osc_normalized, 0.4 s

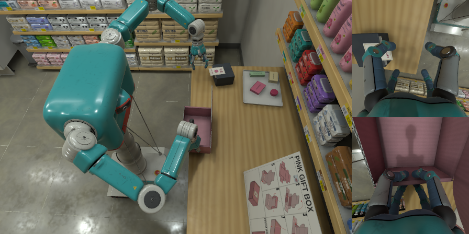R 447 -133 928, 14 13 -98, 68 -74 0, 13, tips 0 -14 122, 13 0 123, 0 13 123, -13 0 122. L 471 352 1010, 10 -19 -98, -61 -79 10, 79, tips 0 46 123, 46 0 123, 0 -46 123, -47 0 123. Base. Camera 430 -581 1891, -7 54 -84, 100 6 -5

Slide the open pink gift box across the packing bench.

[0.000, 0.000, 0.000, 0.000, 0.000, 0.000, 1.00, 0.000, 0.000, 0.000, 0.000, 0.000, 0.000, 0.000, 0.000, 0.000, 0.000, 0.000, 0.000, 0.030, 0.144, -0.021, -0.007, 0.024, 0.207, -0.27, 0.000, 0.000, 0.000, 0.000, 0.000, 0.000, 0.000, 0.000, 0.000, 0.000, 0.000, 0.000, 0.000, 0.000, 0.000]
